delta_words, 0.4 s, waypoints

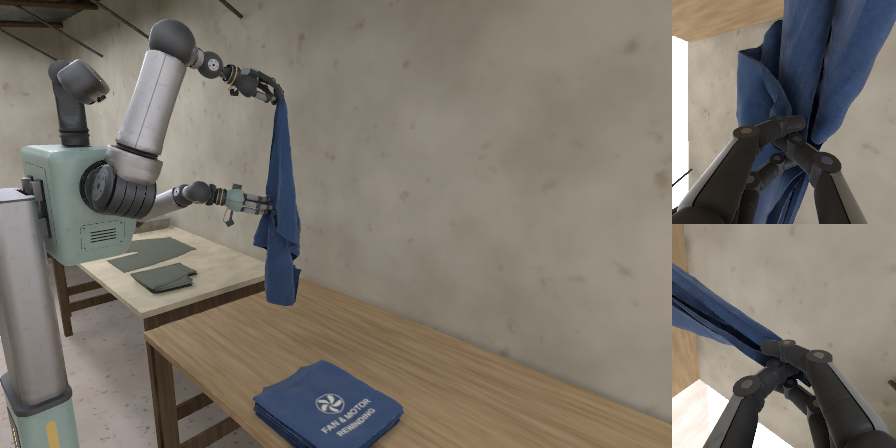R -194 -74 1444, 78 34 52, 0 -84 54, 0, tips 0 11 139, 23 -14 139, 0 20 152, -23 -14 139. L -241 300 1452, 93 25 28, -29 2 96, 0, tips 0 -4 142, 23 12 139, 0 -15 150, -23 14 139. Base. Camera 804, 0 24 97, 100 -1 0

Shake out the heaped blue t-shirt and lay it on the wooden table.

R right 7 up 1 near 22 tipnear 7 ccw 12 tipright 3t500515488m500463484r500500500 L left 31 up 32 away 17 cw 5 tipleft 3 open 1t500477482i500500500m500529487r500500500 B500500500
